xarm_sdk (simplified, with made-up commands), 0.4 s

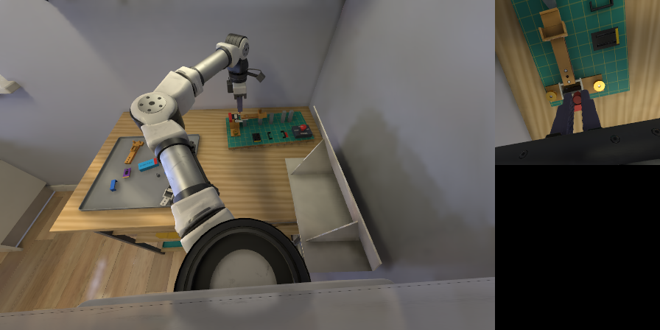R 863 -7 137, 0 0 -100, -100 -7 0, 12. Base. Head -3 54. Camera 243 -4 572, 58 -3 -81, -6 -100 0
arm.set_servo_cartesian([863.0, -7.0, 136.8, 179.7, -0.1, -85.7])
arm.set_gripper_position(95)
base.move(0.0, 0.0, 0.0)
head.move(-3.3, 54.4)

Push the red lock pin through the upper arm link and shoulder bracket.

arm.set_servo_cartesian([878.2, -27.1, 114.5, 180.1, -0.2, -85.7])
arm.set_gripper_position(0)
base.move(0.0, 0.1, 0.0)
